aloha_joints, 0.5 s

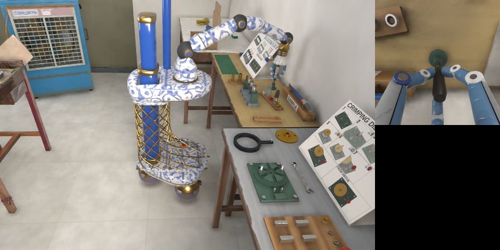R joints -11 57 -7 55 7 69 -57, 665 90 888, -2 1 -100, 47 88 0, 12, tips 0 -13 146, 15 8 145, -11 6 144. Torso joints 514. Base. Camera -8 -1471 1572, 5 82 -57, 100 -4 4
[-0.197, 0.998, -0.120, 0.958, 0.122, 1.210, -0.991, 0.08, 0.000, -0.013, 0.146, 0.015, 0.008, 0.145, -0.011, 0.006, 0.144, 0.514, 0.000, 0.000, 0.000]

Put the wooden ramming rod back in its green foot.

[-0.197, 0.995, -0.120, 0.951, 0.122, 1.220, -0.990, 0.13, 0.000, -0.017, 0.145, 0.017, 0.010, 0.145, -0.013, 0.008, 0.144, 0.514, 0.000, 0.000, 0.000]
